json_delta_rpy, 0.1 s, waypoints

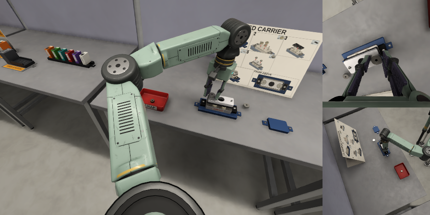R 672 -280 90, 0 0 -100, 73 68 0, 34. Camera 235 -8 498, 68 -7 -73, -11 -99 0

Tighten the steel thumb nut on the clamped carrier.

{"arm": {"position": {"x": 0.1, "y": -0.1, "z": 0.2}, "rotation": {"roll": 0.0, "pitch": 0.0, "yaw": 26.5}}}
